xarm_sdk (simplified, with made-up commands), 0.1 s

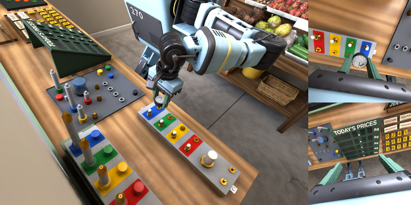R 438 -193 374, 0 0 -100, 0 -100 0, 110. L 388 420 121, 0 0 -100, -1 -100 0, 40. Base. Camera 739 676 575, -53 -43 -73, -72 68 12
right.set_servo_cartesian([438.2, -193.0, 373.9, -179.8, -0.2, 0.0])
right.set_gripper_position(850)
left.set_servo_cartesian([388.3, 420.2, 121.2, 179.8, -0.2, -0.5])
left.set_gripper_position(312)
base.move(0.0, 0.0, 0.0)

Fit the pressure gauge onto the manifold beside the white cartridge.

right.set_servo_cartesian([438.3, -192.9, 373.9, -179.9, -0.2, 0.0])
left.set_servo_cartesian([390.8, 472.4, 128.2, 180.3, -0.3, -9.0])
left.set_gripper_position(249)
base.move(0.0, 0.2, 0.0)
